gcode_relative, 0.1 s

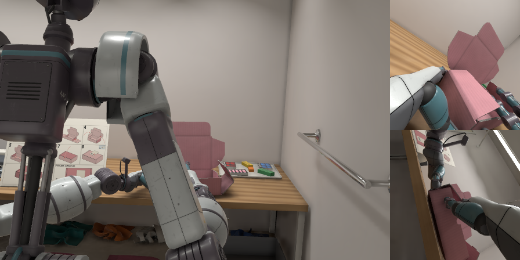R 507 -386 851, 86 -33 -40, 52 56 64, 29, tips 89 108 107, 43 152 141, 7 162 149. L 573 -254 827, 6 -94 -34, -100 -7 0, 119, tips 21 40 133, 30 -156 133, 6 -148 143. Base. Camera -930 -379 1329, 98 1 -17, 2 -100 3

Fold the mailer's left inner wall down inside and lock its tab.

T1 G91 G1 X-0.3 Y1.1 Z-2.5 A1.6 B-0.9 C-1.3 S28.7
T2 M100 (thumb) 0.1 1.5 0.1
